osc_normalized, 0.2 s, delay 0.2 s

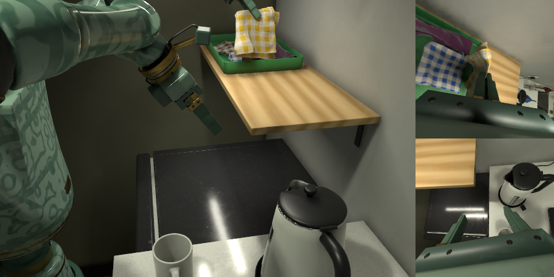R 464 -188 398, 56 10 -82, 17 -99 0, 82. L 702 228 502, 54 -37 -75, -2 -90 43, 3. Base. Camera 348 -768 679, 18 86 -48, 98 -21 -1

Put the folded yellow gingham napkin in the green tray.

[0.000, 0.000, 0.000, 0.000, 0.000, 0.000, -0.48, 0.004, 0.094, -0.060, 0.000, 0.000, 0.000, 1.00, 0.000, 0.000, 0.000]
